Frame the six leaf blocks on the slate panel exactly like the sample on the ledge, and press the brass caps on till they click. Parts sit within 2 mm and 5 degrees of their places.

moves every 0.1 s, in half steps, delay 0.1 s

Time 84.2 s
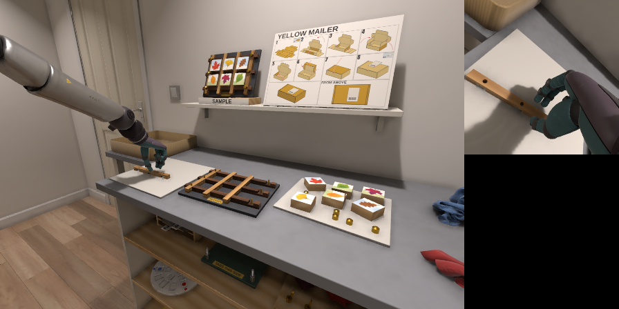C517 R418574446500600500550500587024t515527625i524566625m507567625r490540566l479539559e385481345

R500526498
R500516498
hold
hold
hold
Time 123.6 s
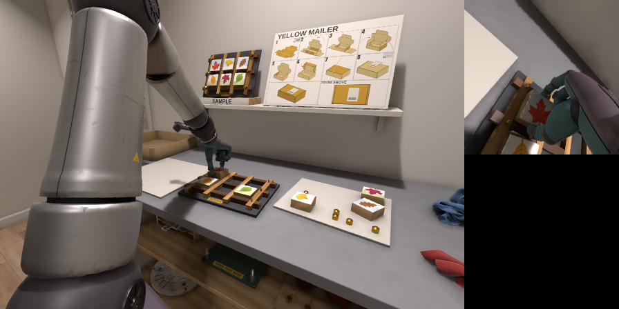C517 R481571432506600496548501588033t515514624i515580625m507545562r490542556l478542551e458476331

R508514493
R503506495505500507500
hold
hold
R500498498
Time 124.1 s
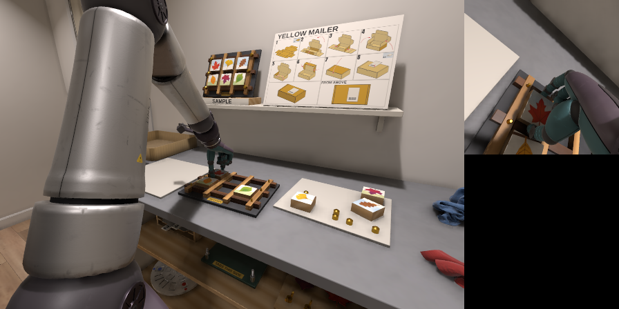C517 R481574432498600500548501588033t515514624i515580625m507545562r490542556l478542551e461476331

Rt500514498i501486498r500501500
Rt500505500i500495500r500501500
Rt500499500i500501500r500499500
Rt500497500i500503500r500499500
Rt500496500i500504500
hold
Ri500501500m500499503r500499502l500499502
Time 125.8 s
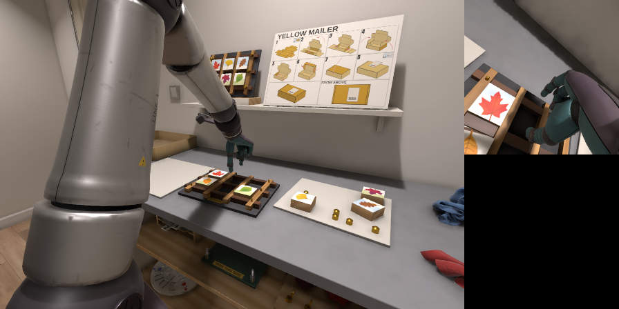C517 R501566426498600500550501587040t515509625i515584626m507544573r490540563l478540556e468474325

R619498461500504498500r500500502l500500502
R621498461500504498500
R621496461500504498500r500501501l501500502
R622496459500506500500
R619496461
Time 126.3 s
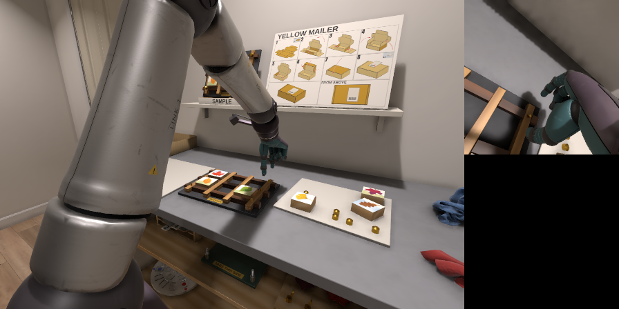C517 R529565418499600500552501585040t515509625i515584626m507543574r490540566l478540559e479475322

R619498461500504500500l500499501
R620498459500504500500
R619496461502504498500
R619496461502504498500
R619496461500504498500
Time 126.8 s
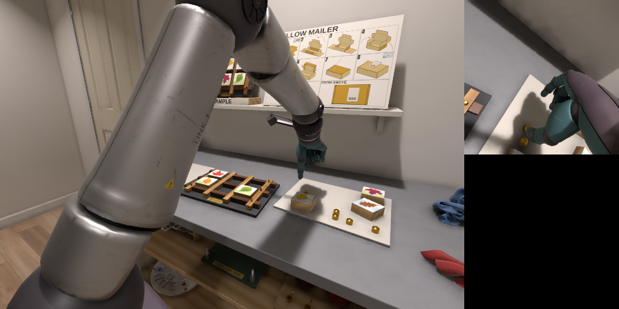C517 R556565409499600500555500583040t515509625i515584626m507543574r490540566l478539560e492479320

R619498461500506500500
R619498461
R619498461500504500500
R619498461500504498500
R617500462500504498500
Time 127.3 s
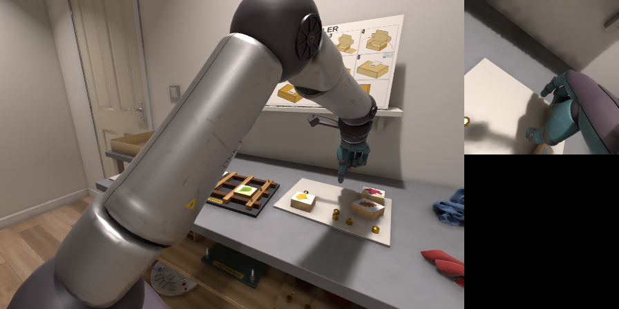C517 R583565401499600500558501582040t515509625i515584626m507543574r490540566l478539560e507488318

R611506463500504498500
R578524472
R540540484
R513534495
hold
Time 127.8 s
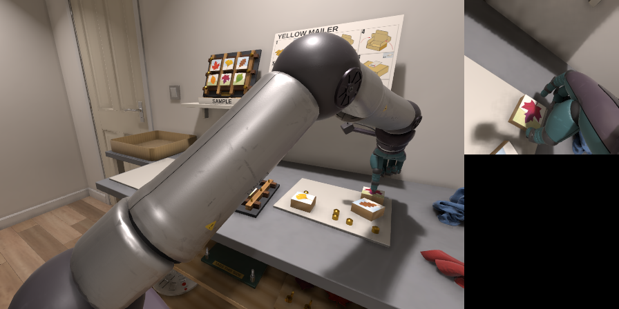C517 R602570395500600500560500580040t515509625i515584626m507543574r490540566l478539560e519499319

hold
hold
hold
R494508499t500496500i500504500
R492518498
R494526499
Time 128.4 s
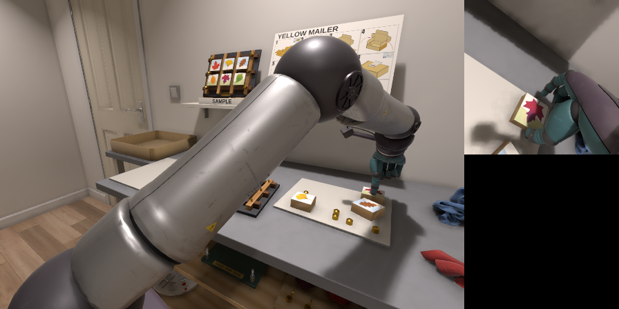C517 R602572395500600500560500580043t515507625i515586626m507543574r490540566l478539560e520500319

R496526499
R498518500
hold
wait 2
Rt500504500i500496500
hold
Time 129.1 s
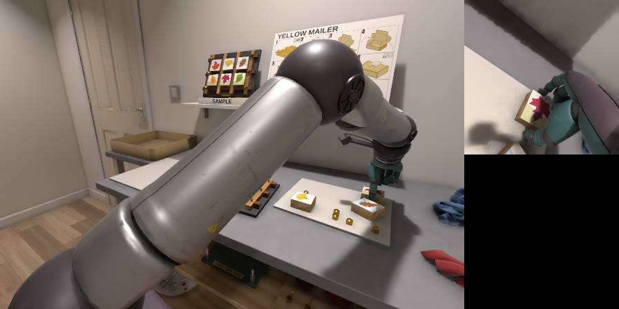C517 R602576395500600500560500580045t515505625i515588626m507543574r490540566l478539560e520501319

Rt500504500i500496500
Rt500503500i500495500
Rt500503500
Rt500503500i500495500
Rt500503500i500495500
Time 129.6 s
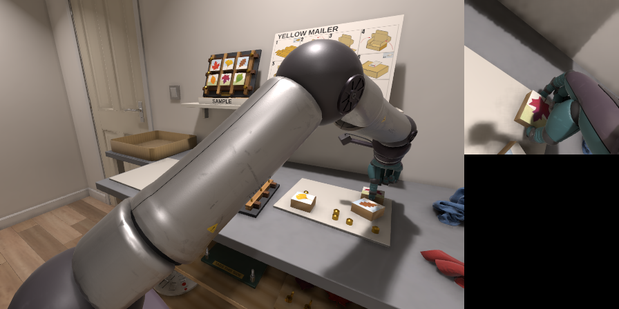C517 R602576395500600500560500580036t515511625i515580626m507543574r490540566l478539560e520501319

Rt500501500i500498500
Rt501508499i501492499m500500499r500500498l501501498
Rt501515498i501486498m500500497r500500497
R498486498t502517498i502484497r500500497l501500497
R498464498t501519498i502481497m500500497r500500497l500500497
R484444500m500500497r500500497
R456436505m500500497r500500497l500500498
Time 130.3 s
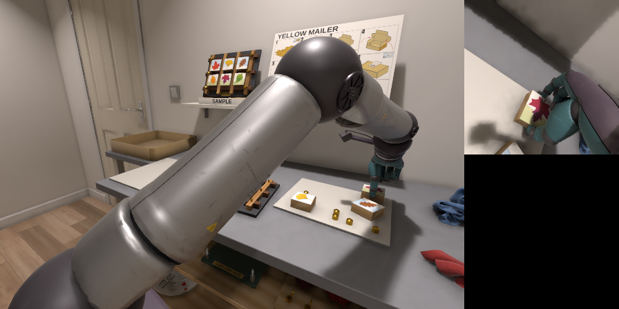C517 R602572395500600500560500580033t515513624i515578625m507544570r490540562l479539556e520500319

R423448508500498500500m500500497r500500497l501501498
R395466510500496500500
R379486510m500500497r500501497l500501498
R372496513500496500500
R370498513500494500500m500500497l500500498
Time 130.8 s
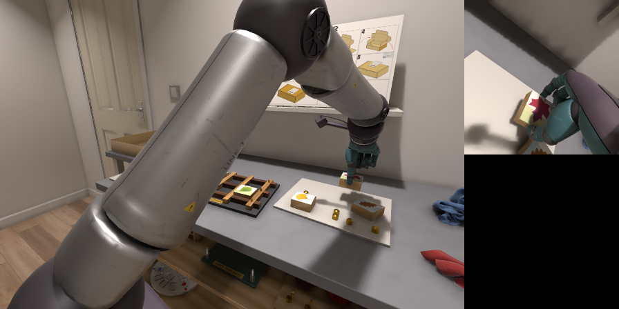C517 R582564397500600500558500581033t515513624i515578625m507544566r490541558l479541553e508487316

R370498513
R370498513500494502500m500501498r499501499l500501499
R372498513
R373498511500496502500
R373496511500496500500r500502499
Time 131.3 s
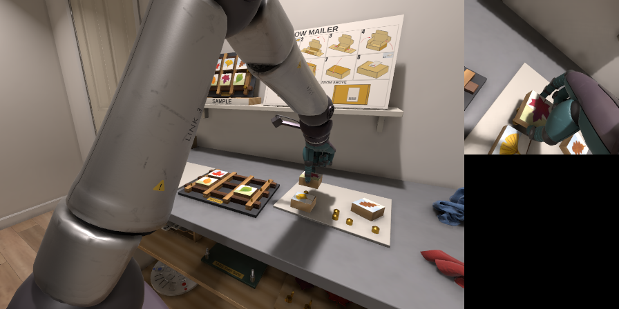C517 R552564401500600500555500584034t515513624i515578625m507545563r490542556l478542551e491477313

R373496511500494500500
R372496513
R372498513500496502500
R372498513500496502500
R373498511500494500500
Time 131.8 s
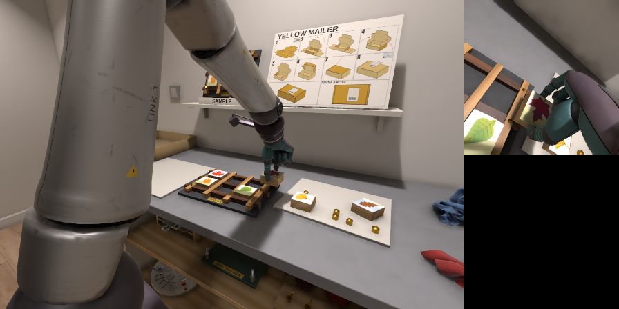C517 R523564404500600500552500585034t515513624i515578625m507545563r490543556l478542551e475471310

R373496511500494500500
R373498511500494500500
R373500511
R395510510500496500500
R431530505
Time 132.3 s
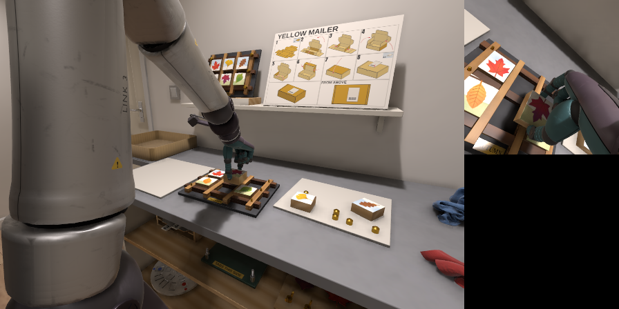C517 R494564407500600500549500587034t515513624i515578625m507545563r490543556l478542551e464468307

R469536501
R488526499
hold
hold
hold
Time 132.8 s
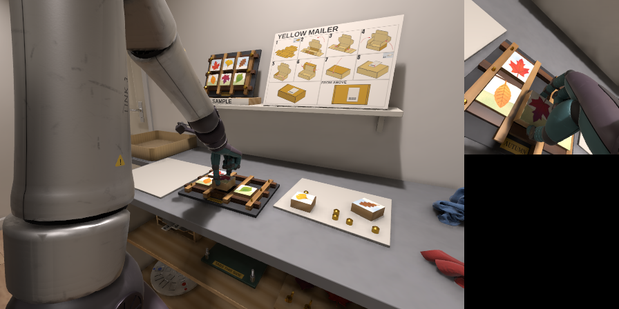C517 R488569407500600500548500588034t515513624i515578625m507545563r490543556l478542551e462469309

hold
hold
R503498497
hold
R503498497
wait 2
R500502498493500492500
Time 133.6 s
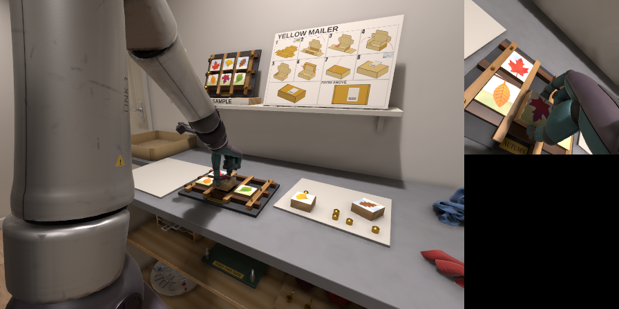C517 R488569407500600500548500588034t515513624i515578625m507545563r490543556l478542551e462469309

R502506500489502485500
R502510500491502486500
R500510500496500491500
R498506500
R496504499500500500500
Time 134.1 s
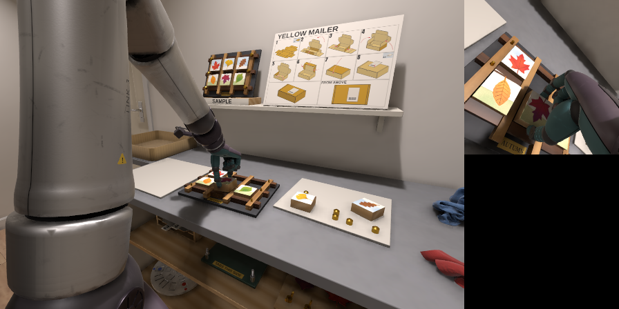C517 R489571407508600495548501588034t515513624i515578625m507545563r490543556l478542551e461469312

R500510498504500509500
R506518493509500516500
R508514493509500514500
R505506495
hold
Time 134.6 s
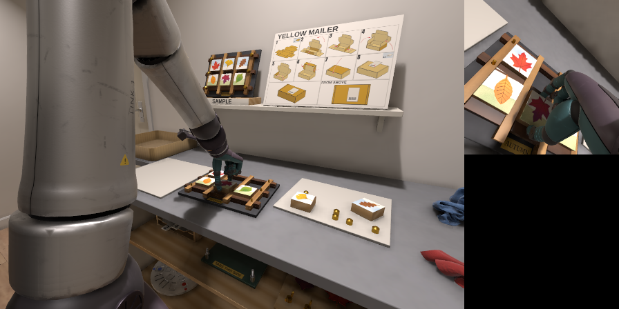C517 R489574407500600499548501588034t515513624i515578625m507545563r490543556l478542551e463469313

hold
Rt500514498i501486498
Rt500505500i500495500
Rt500499500i500501500
Rt500497500i500503500
Rt500496500i500504500
hold
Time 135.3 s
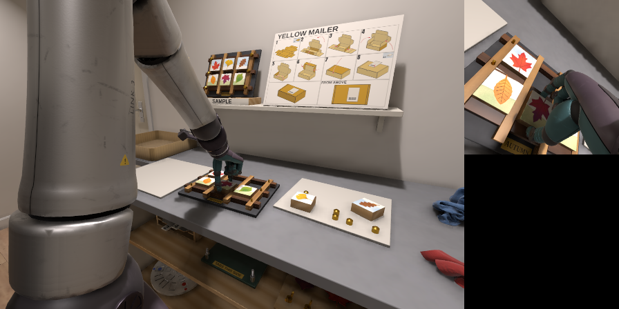C517 R489574407500600499548501588038t515510624i515581626m507545563r490543556l478542551e463469313

Rt500499500i500503500m500499503r500498502l500499502
Rm500499507r500499504l501498503
R500494498m500498507r500498507l501498505
R501476496t500501500m500500506l500499503
R505456495500496500500m500500505r500500503
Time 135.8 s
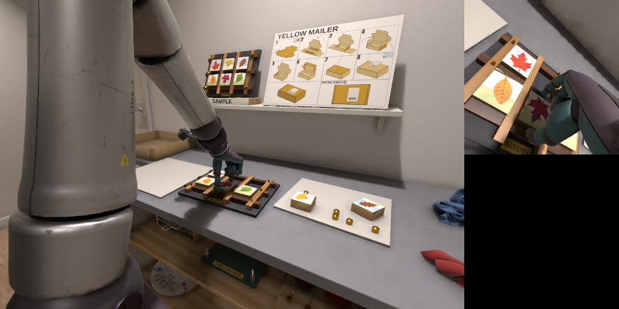C517 R489574407500600499548501588040t515508624i515584626m507543570r490541561l479540555e463469313

R523452489500482500500r500500502l500500502
R543462481500468500500r500500502
R558478476500460500500
R562488477500456500500r500500502l501500502
R562494477500454500500r500499501
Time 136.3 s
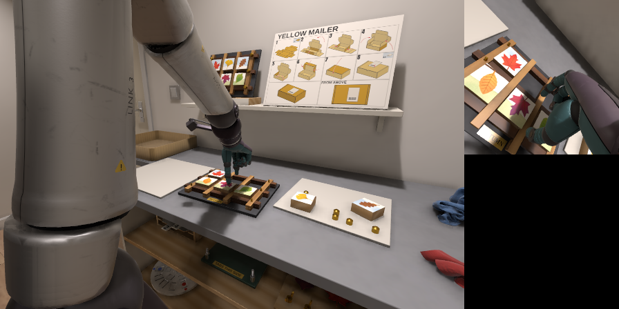C517 R497566404500600499531501595040t515509624i515584626m507543574r490541565l478539558e467468306

R562496477502454500500r500499501e569510482
R565496475502454500500
R565496473502454500500
R565496475502454500500
R563496475502454500500
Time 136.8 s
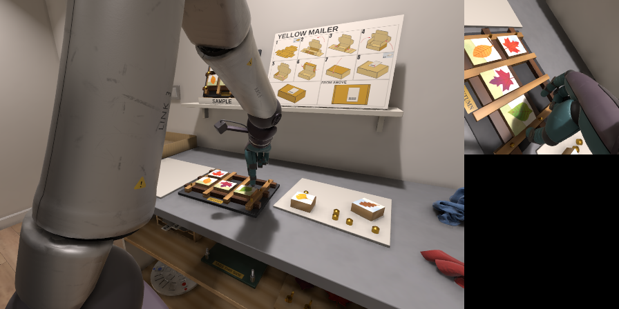C517 R511565399500600499496501600040t515509624i515584626m507543574r490540566l479539559e481471302

R563498475502456500500
R563498475500456500500
R563498475500456500500
R563498475500456500500
R562498477500456500500
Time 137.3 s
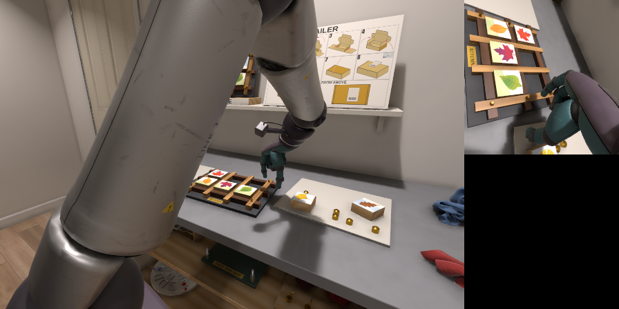C517 R525565394500600500461500592040t515509624i515584626m507543574r490540566l479539559e497477300

R562496477500454500500
R560496476500454500500
R560498476500456500500
R560500476500456500500
R558506478500458500500
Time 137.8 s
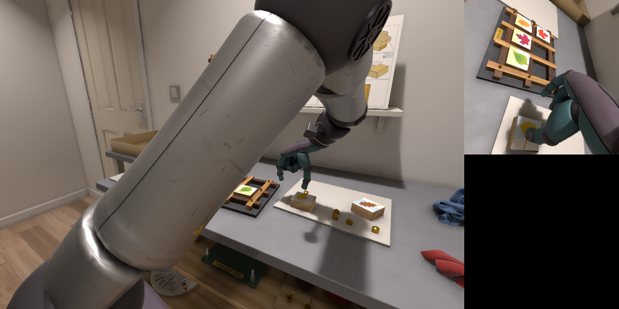C517 R540564390500600501432500573040t515509624i515584626m507543574r490540566l479539559e512487301

R543524483500470500500
R523542491498482500500
R507536495
hold
hold
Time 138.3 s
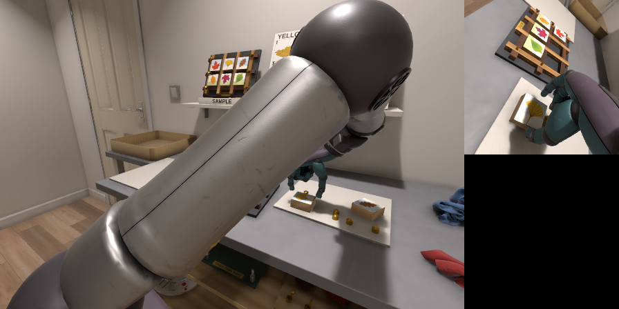C517 R547571387500600500419500559040t515509624i515584626m507543574r490540566l479539559e521496305

hold
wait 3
R496498499
hold
hold
R498500500
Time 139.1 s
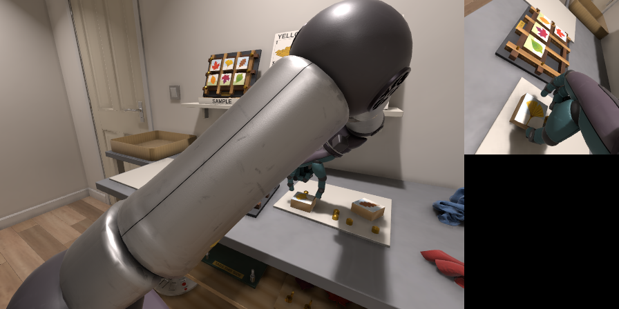C517 R546571387500600500420500559040t515509624i515584626m507543574r490540566l479539559e521496305

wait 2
R498510500t500496500i500504500
R498520500
R498528500
R498526498502498500500
R498518498
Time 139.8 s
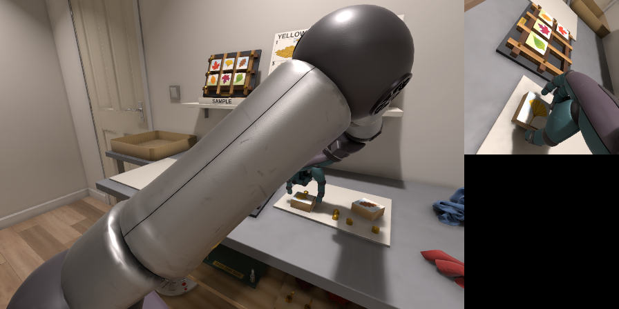C517 R546574387500600500420500559045t515505625i515588626m507543574r490540566l479539559e522497305

hold
R498500500500500500500
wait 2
Rt500504500i500496500
hold
Rt500504500i500496500
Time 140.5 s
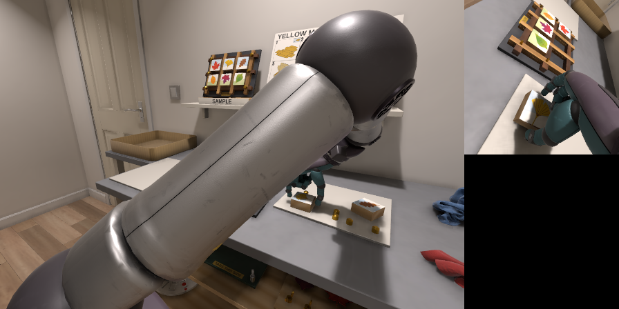C517 R546576387500600500419499559042t515507624i515586626m507543574r490540566l479539559e522498305

Rt500504500i500496500
Ri500496500
Rt500503500i500495500
Rt500503500i500495500
Rt501500500i500499500
Rt501507499i501494499m500500499r500500499l500500499
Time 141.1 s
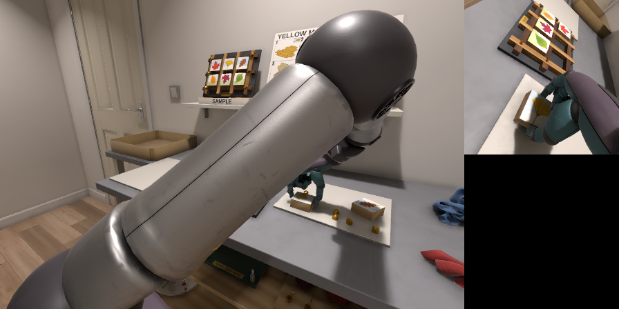C517 R546576387500600500419500559035t514511625i515580626m507543574r490540566l479539559e522498305

Rt501514498i501487498m500500497r500500497l500500497
R498494498t501518498i502483498
R498474498t500516498m500500497r500500497l501500497
R498450500500502500500t501519498i502481497m500500497r500500497
R486438509500512500500m500500497r500500497l501501498
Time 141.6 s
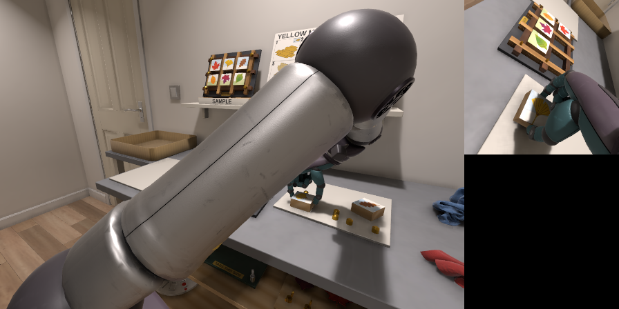C517 R546575387500600500419500559033t515513624i516579626m507543570r490540563l479539556e522498305

R471442518500524500500m500500497r500500497l500500498
R457460529500534500500
R450480534500542500500m500500497r500501497l500500498
R447492538500544500500
R445496537500546500500
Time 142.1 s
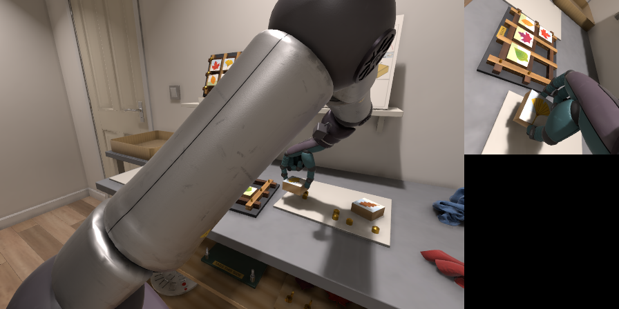C517 R540565392500600500432500573033t515513624i515578626m507543566r490540559l479540553e514489304

R444496539502546500500m500501498r500501499l500501499
R444498539502546500500
R447498538502546500500
R447498538500546500500m500501499r499501499l500501499
R445496537500546500500
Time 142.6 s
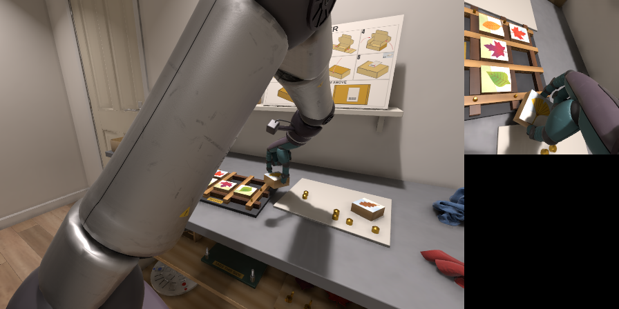C517 R528564401499600500462499593033t515513624i515578626m507544563r490541557l478541552e503481304

R444496539500546500500
R444496539502546498500
R445498537500546498500
R445498537500546498500
R445496537500546500500
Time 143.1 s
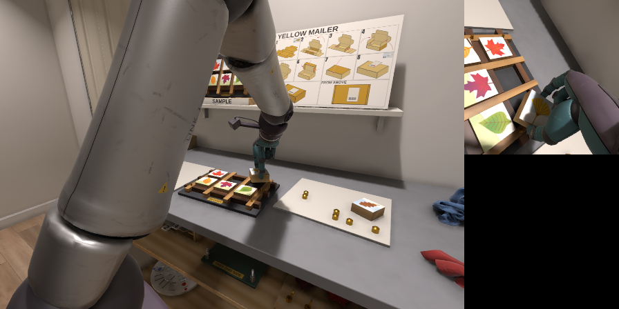C517 R515564410500600500498500600034t515513624i515578626m507545562r490542556l478542551e488474309

R447496538500546500500
R447496538500546500500
R447496538502546500500
R447498538502544500500
R459516528502534498500
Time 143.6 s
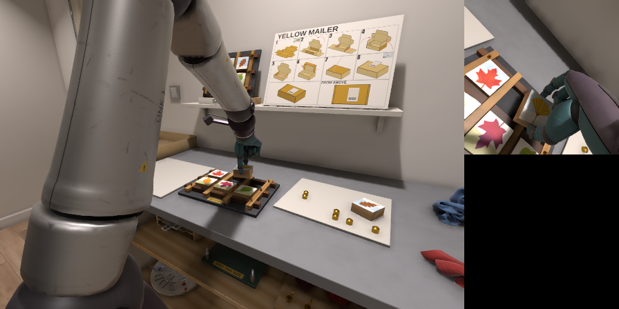C517 R503564419500600500533500594034t515513624i515578626m507545562r490542556l478542551e472472317

R474536515500522498500
R489534504500510500500
R496518499
hold
hold
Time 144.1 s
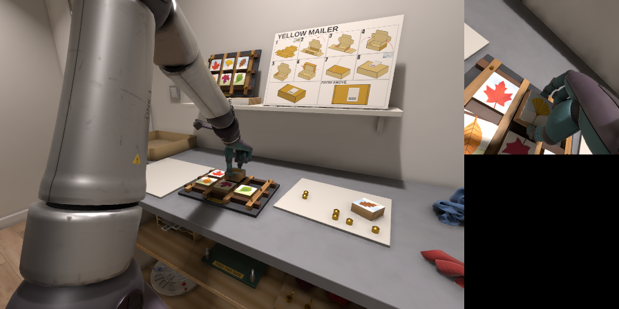C517 R498569423500600500548500588034t515513624i515578626m507545562r490542556l478542551e465473323

hold
hold
hold
R503498497
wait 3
R498502500495502493500
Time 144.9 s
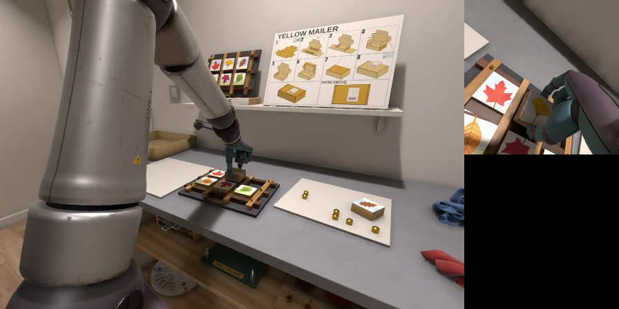C517 R498569423500600500548500588034t515513624i515578626m507545562r490542556l478542551e465473323

R500506502493502486500
R498510502
R500510500497500493500
R498506498498500498500
R496504499500500500500
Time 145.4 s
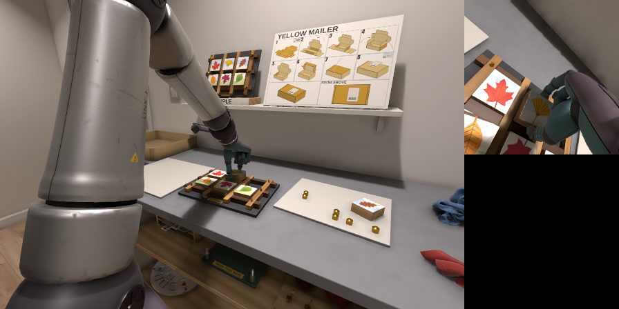C517 R498571423506600497549500587034t515513624i515578626m507545562r490542556l478542551e462474326

R499510496504500509500
R506518493509500516500
R510516492
R505506495505500507500
hold
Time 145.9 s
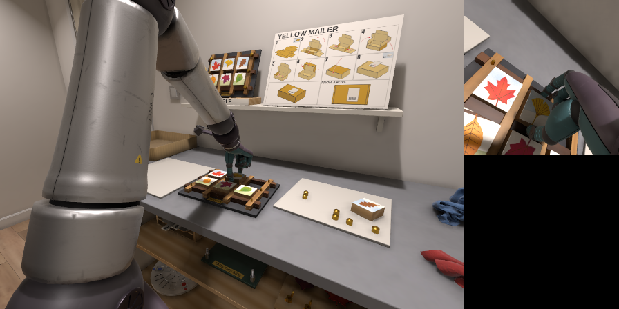C517 R498574423500600500549500587034t515513624i515578626m507545562r490542556l478542551e466474326

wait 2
Rt501514498i501486498r500501500
Rt500505500i500495500
Rt500499500i500501500r500499500
Rt500497500i500503500r500499500
Rt500496500i500505500
Ri500503500
